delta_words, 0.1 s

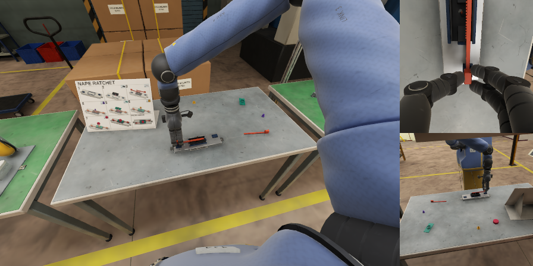R -113 548 485, 2 100 -5, 19 -5 -98, 7, tips 0 -13 176, 15 16 178, -15 16 178. Base. Camera 620, 0 72 70, 100 0 0

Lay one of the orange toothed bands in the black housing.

R down 3 near 1 tipaway 0 close 7t500513494i500490496m500490496 B500500500
